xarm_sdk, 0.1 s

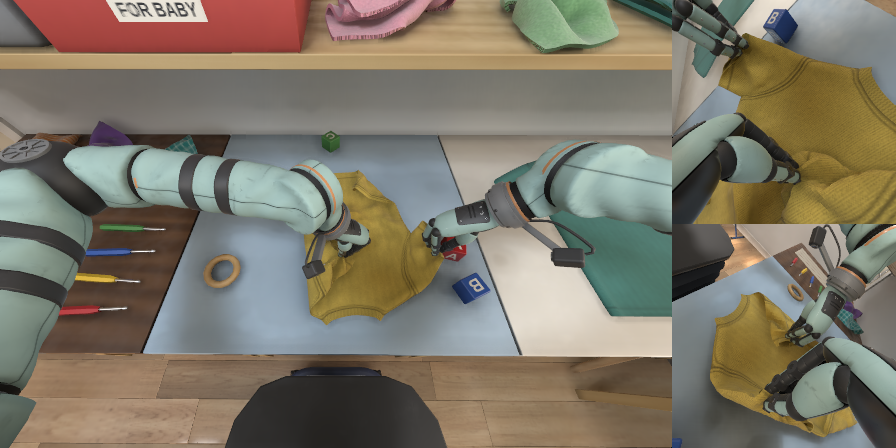R 409 -181 87, -1 0 -100, 13 99 0, 0, tips 13 31 106, 20 41 105, 5 41 107. L 422 -16 39, 0 24 -97, -28 93 23, 0, tips 11 -36 105, 15 -45 106, 4 -41 105. Base. Head 0 40. Camera 230 -1 449, 54 0 -84, 0 -100 0
right.set_servo_cartesian([409.3, -181.0, 87.4, -179.8, -0.3, 172.3])
right.set_gripper_position(0)
right.move_thumb(13.0, 30.8, 105.5)
right.move_index(20.0, 41.0, 105.2)
right.move_middle(5.3, 41.0, 106.7)
left.set_servo_cartesian([421.6, -16.2, 39.4, 166.9, 3.7, -164.2])
left.set_gripper_position(0)
left.move_thumb(11.5, -36.3, 105.3)
left.move_index(15.0, -44.8, 106.0)
left.move_middle(3.7, -41.2, 104.8)
base.move(0.0, 0.0, 0.0)
head.move(0.0, 40.1)

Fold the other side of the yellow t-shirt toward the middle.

right.set_servo_cartesian([409.3, -180.9, 87.5, -179.7, -0.3, 172.3])
right.move_thumb(14.9, 52.5, 96.9)
right.move_index(16.1, 29.1, 99.8)
right.move_middle(4.3, 31.8, 101.7)
left.set_servo_cartesian([421.6, -19.6, 35.8, 169.7, 2.9, -164.5])
left.move_thumb(14.6, -58.3, 97.0)
left.move_index(16.1, -30.2, 100.6)
left.move_middle(4.1, -36.9, 102.9)
head.move(0.1, 40.0)
